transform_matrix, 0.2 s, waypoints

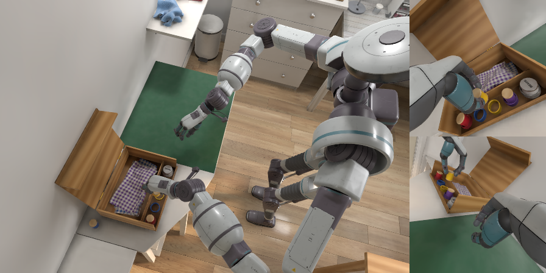R 633 75 89, 20 22 -96, 68 67 29, 17, tips 22 39 153, 30 77 155, 5 76 155. L 656 390 114, 18 0 -98, -98 -4 -18, 26, tips 21 -34 153, 30 -80 154, 6 -81 155. Base. Camera 440 741 1328, 7 -49 -87, -95 -29 9
right matrix: -0.707 0.679 0.198 0.633 0.707 0.673 0.216 0.075 0.014 0.293 -0.956 0.089; gripper: 0.017; thumb: 0.022 0.039 0.153; index: 0.030 0.077 0.155; middle: 0.005 0.076 0.155
left matrix: 0.037 -0.983 0.179 0.656 -0.999 -0.037 0.001 0.390 0.006 -0.179 -0.984 0.114; gripper: 0.026; thumb: 0.021 -0.034 0.153; index: 0.030 -0.080 0.154; middle: 0.006 -0.081 0.155
base: 0.000 0.000 0.000

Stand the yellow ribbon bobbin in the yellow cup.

right matrix: -0.707 0.679 0.198 0.633 0.707 0.673 0.216 0.075 0.013 0.293 -0.956 0.089
left matrix: 0.036 -0.983 0.178 0.650 -0.999 -0.037 -0.001 0.379 0.007 -0.178 -0.984 0.094; gripper: 0.012; thumb: 0.021 -0.041 0.152; index: 0.030 -0.076 0.153; middle: 0.006 -0.079 0.153
